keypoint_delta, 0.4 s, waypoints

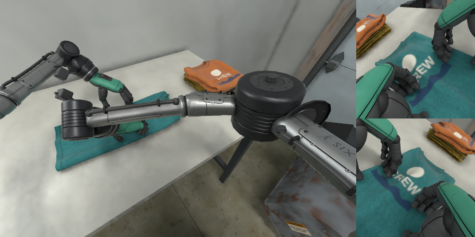R -160 400 298, -17 98 12, 63 1 78, 41, tips 15 19 124, 21 75 125, 4 75 125, -13 76 121, -28 77 109. L -217 397 404, 3 98 -21, -99 0 -15, 41, tips 15 -19 124, 21 -75 126, 4 -75 125, -12 -76 121, -28 -77 109. Base. Head -4 36. Camera 424, 1 74 67, 100 -1 0

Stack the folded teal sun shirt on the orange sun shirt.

R499506501t500500500l500500500 L501506499504499500495499499t500500500l500500500
